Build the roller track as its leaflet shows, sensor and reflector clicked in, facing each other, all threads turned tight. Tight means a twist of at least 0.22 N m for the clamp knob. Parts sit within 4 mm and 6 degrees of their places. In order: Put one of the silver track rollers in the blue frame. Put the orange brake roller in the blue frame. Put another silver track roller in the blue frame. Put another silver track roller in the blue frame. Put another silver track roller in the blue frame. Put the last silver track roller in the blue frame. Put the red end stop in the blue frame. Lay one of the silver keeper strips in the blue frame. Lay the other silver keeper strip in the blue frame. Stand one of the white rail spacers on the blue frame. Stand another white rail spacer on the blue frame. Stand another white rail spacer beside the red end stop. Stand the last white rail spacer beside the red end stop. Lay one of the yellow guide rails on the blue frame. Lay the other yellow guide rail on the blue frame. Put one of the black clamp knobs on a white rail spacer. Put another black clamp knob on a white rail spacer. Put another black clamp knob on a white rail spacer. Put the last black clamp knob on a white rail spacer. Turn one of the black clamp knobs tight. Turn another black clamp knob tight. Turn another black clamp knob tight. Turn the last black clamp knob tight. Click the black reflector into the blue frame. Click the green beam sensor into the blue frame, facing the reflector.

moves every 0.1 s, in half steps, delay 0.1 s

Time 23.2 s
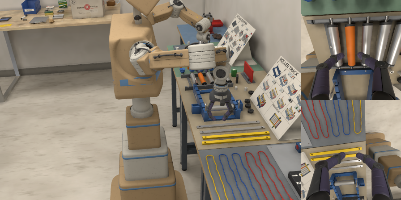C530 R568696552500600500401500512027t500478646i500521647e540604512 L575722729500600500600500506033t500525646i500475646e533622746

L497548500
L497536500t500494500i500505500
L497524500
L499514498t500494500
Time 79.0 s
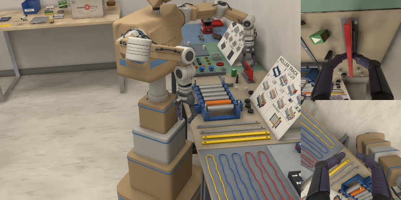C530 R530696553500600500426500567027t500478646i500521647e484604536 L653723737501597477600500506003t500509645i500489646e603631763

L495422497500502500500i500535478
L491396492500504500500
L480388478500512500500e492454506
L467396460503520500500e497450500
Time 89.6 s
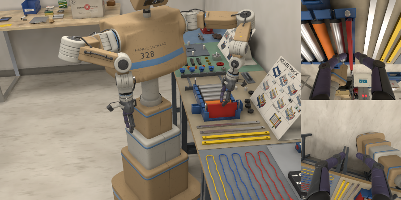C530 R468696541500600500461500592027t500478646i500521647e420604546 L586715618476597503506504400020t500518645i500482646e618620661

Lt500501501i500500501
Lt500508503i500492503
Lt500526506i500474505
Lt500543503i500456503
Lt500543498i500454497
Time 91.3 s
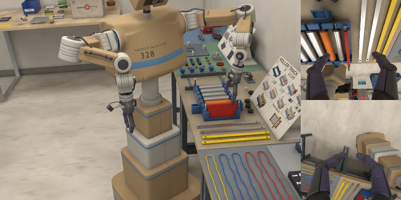C530 R468696541500600500461500592027t500478646i500521647e420604546 L596704614483598499506500400108t500562646i500438647e619614664

L608506462487498477500t500495500i500511500
L599518467488498479500t500495500i500511500
L574542477490498485500t500494500i500511498
L547564485493498488500t500493500i500511494
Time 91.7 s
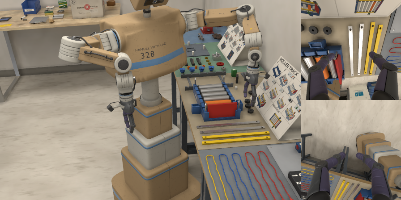C530 R468696541500600500461500592027t500478646i500521647e420604546 L619707606496599491507491401087t500555646i500451647e618614663

L523558494t500492500i500512488
L506540498t500492498i500512486
L498520501497500497500t500492495i500511490
Lt500492492i500510495
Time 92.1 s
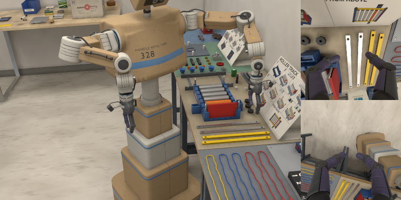C530 R468696541500600500461500592027t500478646i500521647e420604546 L624718604500599489507489401060t500545645i500468634e618621660

Lt500491489i500510498
Lt500489488i500506499
Lt500491492i500505500
Lt500493496i500503500
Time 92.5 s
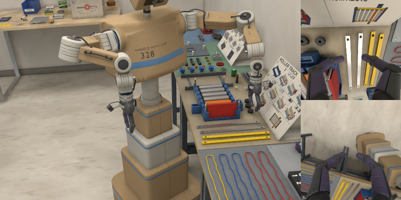C530 R468696541500600500461500592027t500478646i500521647e420604546 L624718604501599488507488401038t500532632i500477631e618621660

Lt500495499
Lt500495500
Lt500494500
Lt500495499i500503498
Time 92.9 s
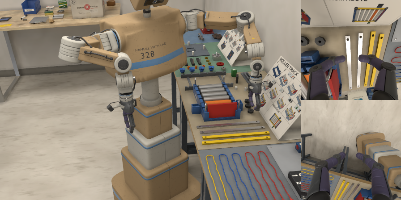C530 R468696541500600500461500592027t500478646i500521647e420604546 L624719604501599488507488401029t500525630i500480631e618622660

Lt500499500i500500499
Lt500500499i500503499
Lt500499501i500499501
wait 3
L491516502e494504487
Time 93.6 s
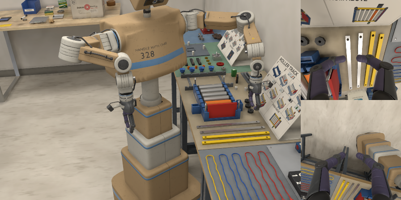C530 R468696541500600500461500592027t500478646i500521647e420604546 L624719604501599488507488401024t500521630i500480630e618622660

L483536501500502500500e493520482
L476560499e489542480
L474578500e486552476
L480576501
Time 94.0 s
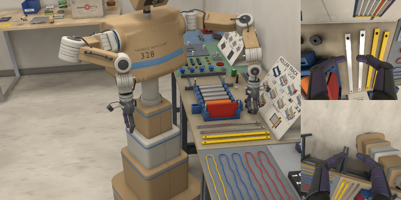C530 R468696541500600500461500592027t500478646i500521647e420604546 L621727604501599488506488401024t500521630i500480630e617626658

L491560502
L497540503
L497522503
L498508504
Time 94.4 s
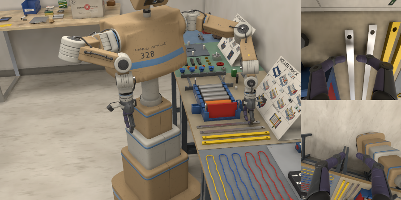C530 R468696541500600500461500592027t500478646i500521647e420604546 L618741604501599488507488401024t500521630i500480630e614635654

hold
hold
Lt500495500i500504501
hold
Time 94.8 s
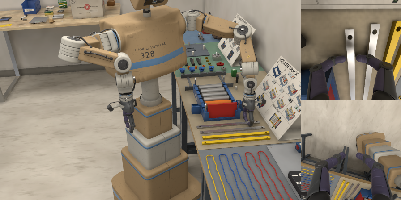C530 R468696541500600500461500592027t500478646i500521647e420604546 L618742604501599488506488401023t500521630i500481630e614636654

Li500505500
Lt500497500i500505500
Lt500502500i500501500
Lt500498497i500505497
Lt500494496i500511494
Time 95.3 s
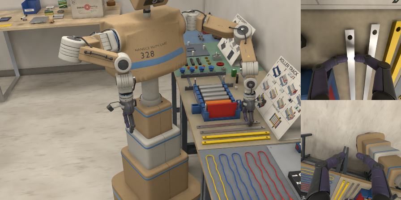C530 R468696541500600500461500592027t500478646i500521647e420604546 L618742604501599488506488401014t500516631i500485631e614636654

Lt500491495i500514492
hold
Lt500491496i500515492
hold
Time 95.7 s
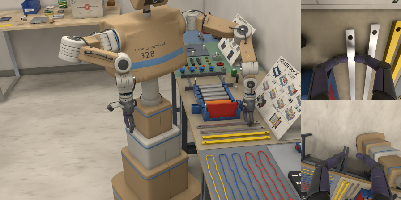C530 R468696541500600500461500592027t500478646i500521647e420604546 L618742604501599488506488401013t500515629i500486630e614636654

hold
hold
L493498495
L488498489
L486498488
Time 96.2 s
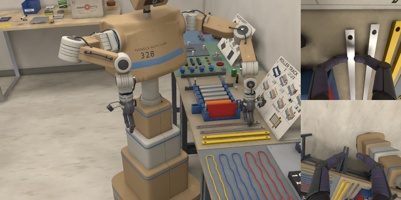C530 R468696541500600500461500592027t500478646i500521647e420604546 L618742603501599488506488401012t500515629i500486631e613636654

L487498490t500494497i500512493
Lt500498499i500504498
L497500500t500501500i500499500
Lt500503500i500497500
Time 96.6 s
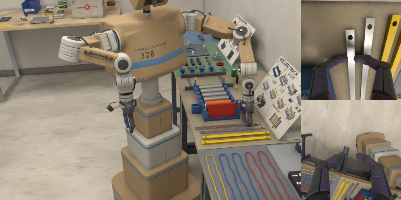C530 R468696541500600500461500592027t500478646i500521647e420604546 L616742601501599488506488401012t500515629i500486631e612636652

Lt500506501i500495500
Lt500508501i500493500
Lt500504501i500492501
Li500493501
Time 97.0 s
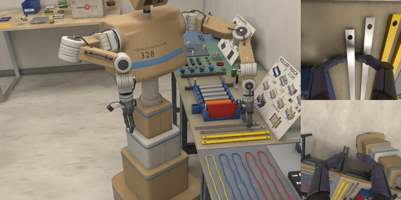C530 R468696541500600500461500592027t500478646i500521647e420604546 L615742601501599488506488401021t500520630i500482630e612637652

hold
Li500496501
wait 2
Li500498501
Li500499501
hold
L500496503
L500480503i500500501
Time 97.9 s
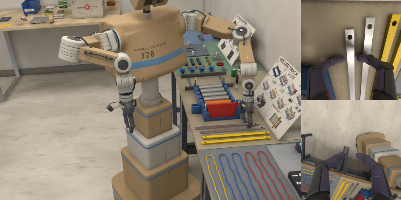C530 R468696541500600500461500592027t500478646i500521647e420604546 L615742600501599488506488401028t500522630i500477630e612636652

L500456503i500500501
L497424503500496500500i500502500
L492396499501490502500i500501500
L479390494501474504500t500497499i500505498
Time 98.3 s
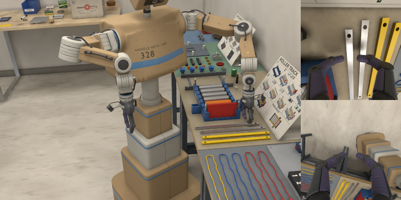C530 R468696541500600500461500592027t500478646i500521647e420604546 L615733600501599488508487401028t500522630i500477631e614630654

L467398485501454507500t500500499i500501500
L451426475500430510500t500497498i500506497
L435460467501412514500t500500501i500500501
L428482465501400514500t500500501
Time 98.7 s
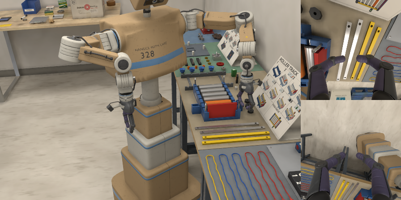C530 R468696541500600500461500592027t500478646i500521647e420604546 L609713597501599487540488409024t500521629i500480630e615620655

L426492465501396514500i500498501e468516451
L425498473501396514500e468516454
L425498481501398514500e467508460
L423498487501398514500e467500462
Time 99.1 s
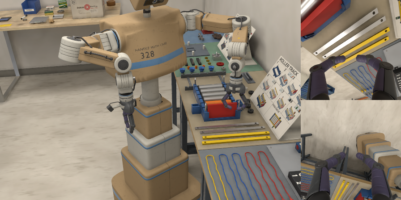C530 R468696541500600500461500592027t500478646i500521647e420604546 L593711589500599488593496464024t500520630i500480631e609623646

L423498493501396514500e468502467
L420498500501396514500e469502468
L421498507501396514500e472506471
Re504504499 L426496511501402514500e471500474
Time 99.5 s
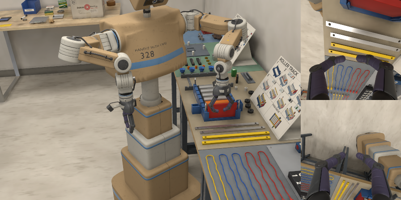C530 R468696541500600500461500592027t500478646i500521647e420603546 L575711587499599488591506541024t500521630i500480630e602623638

L430498512503408513500e471502474
Re502502499 L442496511502424512500e471494477
L452498510502438509500e477496480
L469498507501458504500
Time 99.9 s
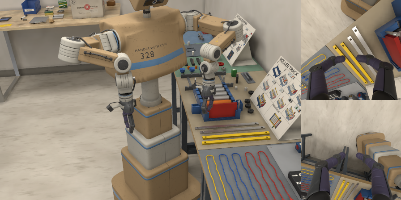C530 R468696541500600500461500592027t500478646i500521647e419604546 L560711588498599488544511589024t500521630i500480630e596623633

L482498507501474504500
L491498505
L498498504
hold
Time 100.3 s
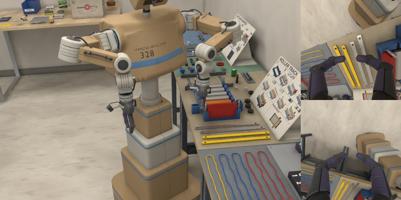C530 R468696541500600500461500592027t500478646i500521647e420604546 L555711589497599489523512597024t500520630i500480630e593623631

hold
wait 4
L501496504 B502500504
B507500517
B514500534
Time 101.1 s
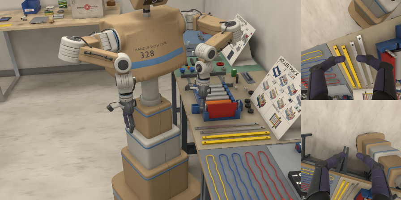C530 R469696541500600500461500592027t500478646i500521647e420604546 L555710589497599489523512597024t500520630i500480630e594623632

B520501548
B524502558
B526502562
L499498506 B524501558
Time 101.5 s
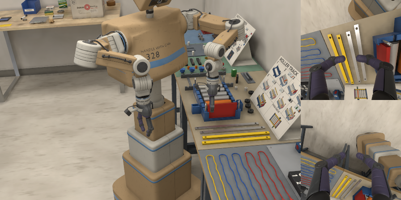C530 R490696532500600500449500586027t500478646i500521647e442604531 L570711592499599489510511599024t500520630i500480630e601623640

B520501548
B514500534
B506500515
hold
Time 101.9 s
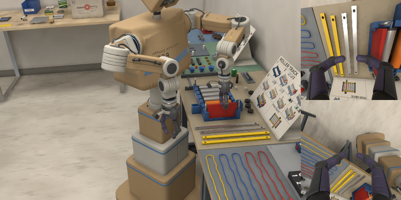C530 R513696527500600500437500578027t500478646i500521647e465604518 L583711598500599488495512599024t500520630i500480630e608623649

hold
hold
L503498500500498500500
hold
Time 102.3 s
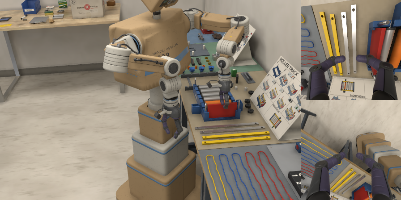C530 R514696527500600500436500577027t500478646i500521647e466604518 L583710598501599488495512599024t500521630i500480630e608623650

L500498503
hold
hold
hold
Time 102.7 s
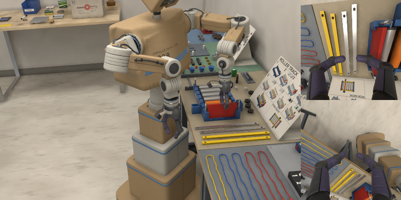C530 R514696527500600500437500577027t500478646i500521647e466604518 L584711598501599488494512599024t500520630i500480630e608623649

hold
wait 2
L504514505
L509534505
L515558506
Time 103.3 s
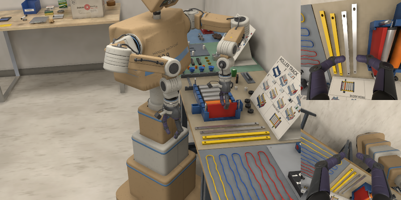C530 R514696527500600500437500577027t500478646i500521647e466604518 L584712598501599489494511599024t500520630i500480630e608624649

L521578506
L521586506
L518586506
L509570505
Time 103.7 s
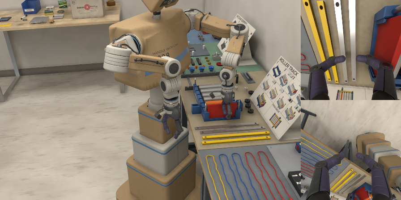C530 R514696527500600500437500577027t500478646i500521647e466604518 L588728599500599489494511599024t500521630i500480630e608635650

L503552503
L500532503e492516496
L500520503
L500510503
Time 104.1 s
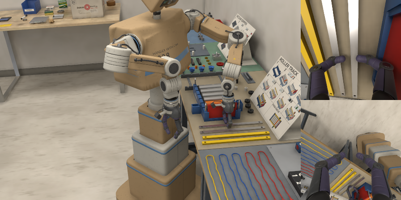C530 R514696527500600500437500577027t500478646i500521647e466604518 L589741599501599489494511599023t500519628i500480630e606643650

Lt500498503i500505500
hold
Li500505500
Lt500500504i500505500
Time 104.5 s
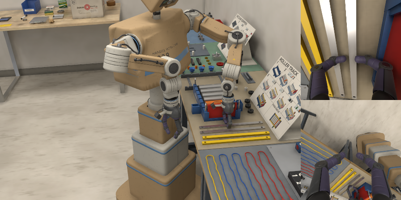C530 R514696527500600500437500577027t500478646i500521647e466604518 L590741599501599489494511599016t500516626i500483630e605643650

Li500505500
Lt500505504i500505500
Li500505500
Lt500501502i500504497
